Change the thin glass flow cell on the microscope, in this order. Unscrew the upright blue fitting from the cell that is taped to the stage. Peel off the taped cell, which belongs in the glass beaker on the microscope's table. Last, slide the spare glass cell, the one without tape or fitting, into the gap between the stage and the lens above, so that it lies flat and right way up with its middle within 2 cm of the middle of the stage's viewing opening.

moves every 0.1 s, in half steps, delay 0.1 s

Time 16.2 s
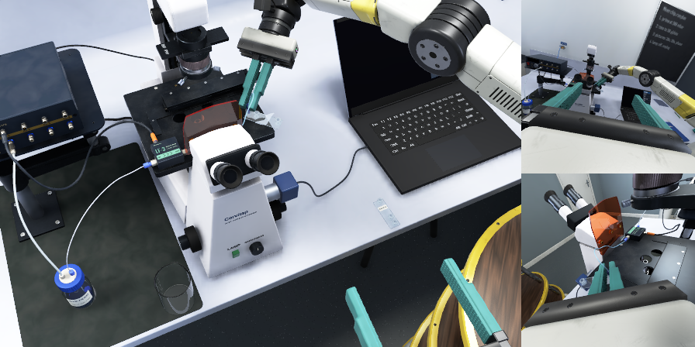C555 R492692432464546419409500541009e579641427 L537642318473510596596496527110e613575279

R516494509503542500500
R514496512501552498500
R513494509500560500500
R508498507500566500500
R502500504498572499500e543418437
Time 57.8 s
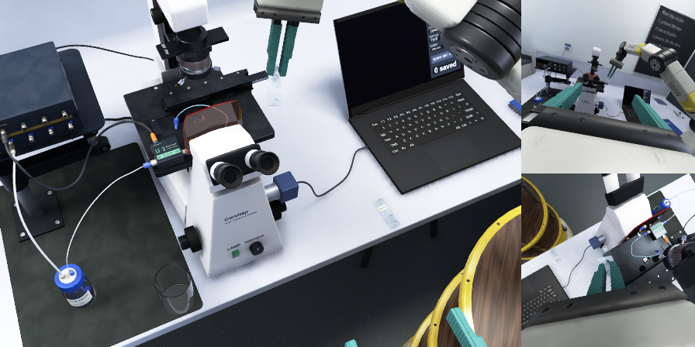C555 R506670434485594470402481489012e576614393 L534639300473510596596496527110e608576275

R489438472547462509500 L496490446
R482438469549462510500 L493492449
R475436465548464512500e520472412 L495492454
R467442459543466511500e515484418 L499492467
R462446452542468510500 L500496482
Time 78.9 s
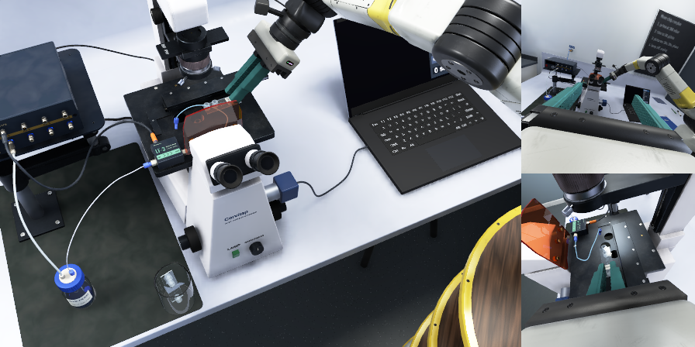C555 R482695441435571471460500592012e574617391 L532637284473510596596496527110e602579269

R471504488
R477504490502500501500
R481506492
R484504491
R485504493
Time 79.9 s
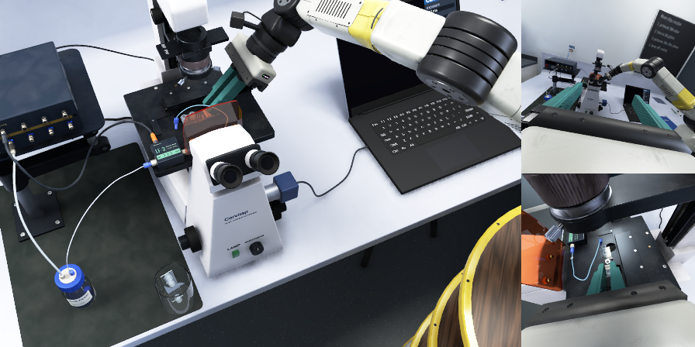C555 R472698437435571472460500592012e569623390 L532637284473510596596496527110e602579269

hold
hold
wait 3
R504494501
R509490502
R515482505
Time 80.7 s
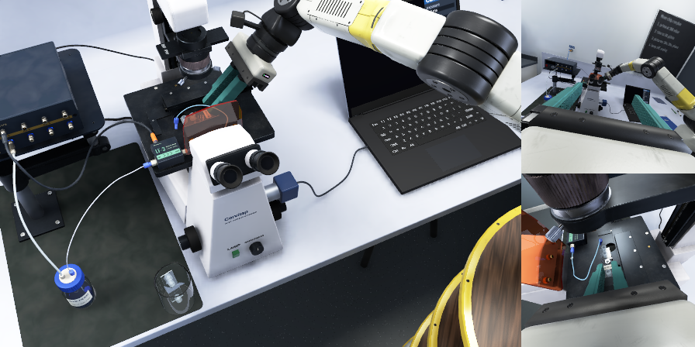C555 R473697437435571472460500592018e569623390 L532637284473510596596496527110e602579269

R519476508
R531470513
R544464519
R556462521e520472501
R563462522499502502500e524468500
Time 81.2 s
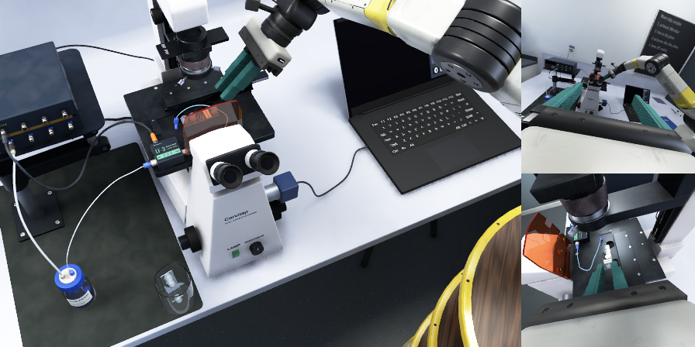C555 R481690440435571472460500592018e573617390 L532637284474509596596496527110e602579269

R571460519497504503500e531458498
R578460517497504503500
R579460512499506504500
R574464509499506504500
R557474507499504502500
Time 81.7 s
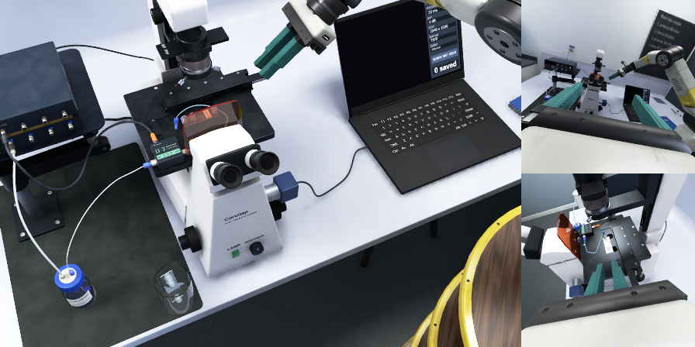C555 R500679445431568474465500594018e584603389 L532636284474509596596496527110e602579269

R536484504499502502500
R517492502
hold
hold
hold
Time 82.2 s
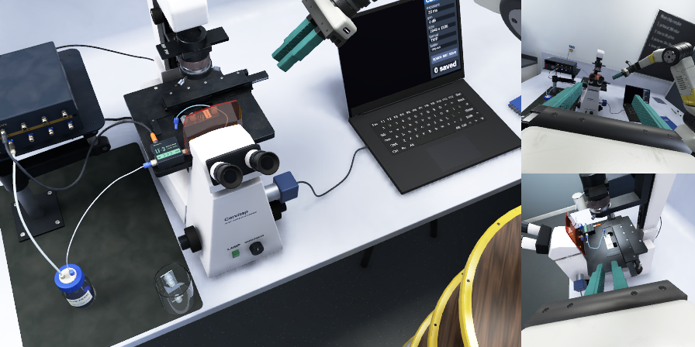C555 R507676446430567475466500594018e590598388 L532637284474510596596496527110e602579269

hold
hold
hold
hold
hold
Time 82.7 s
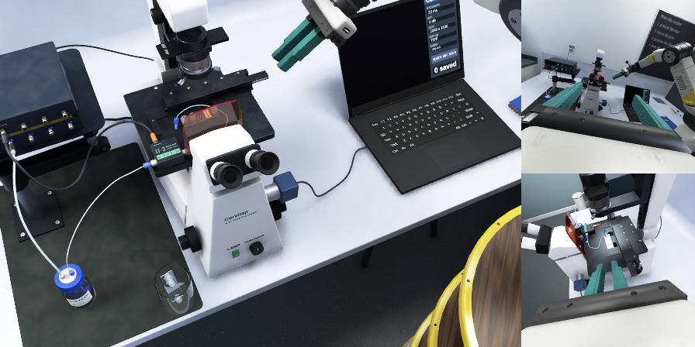C555 R507676446430567475466500594018e590598388 L532637284473510596596496527110e602579269

done
